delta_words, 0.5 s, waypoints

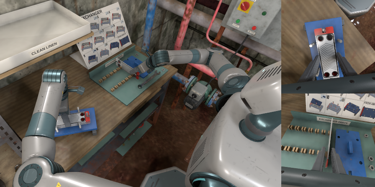R 43 791 870, -50 76 41, 64 0 77, 20. L -256 775 489, 0 100 0, 27 0 -96, 59. Base. Camera 848, 8 75 65, 99 -11 0

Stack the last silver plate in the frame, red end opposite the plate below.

R away 1 close 20 L right 0 tipaway 0 open 17 B500500500
